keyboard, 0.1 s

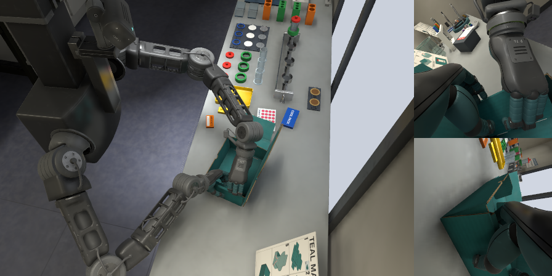R 40 1132 564, 56 81 -19, 31 1 95, 33, tips 15 26 123, 21 77 126, 4 71 124, -13 72 122. L 80 1076 559, 0 100 -2, 30 2 95, 39, tips 15 -19 124, 21 -74 126, 4 -72 125, -12 -75 121. Base. Camera 1178, -2 81 58, 100 2 0

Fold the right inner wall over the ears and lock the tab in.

R> f1 s1 x15 L> z8
